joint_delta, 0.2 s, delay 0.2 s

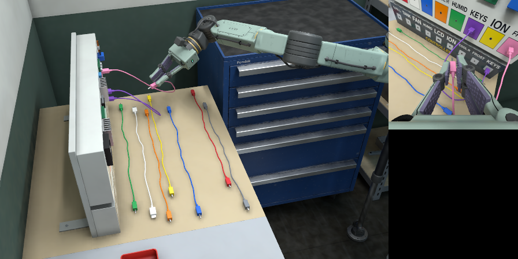R joints -20 111 108 74 128 82 -112, 989 -26 166, 70 55 -46, 69 -69 22, 12. Torso joints 597. Base. Camera 814 1185 914, 4 -78 -62, -100 -3 -3

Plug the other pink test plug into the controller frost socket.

R475470501491537340585488 B500500500
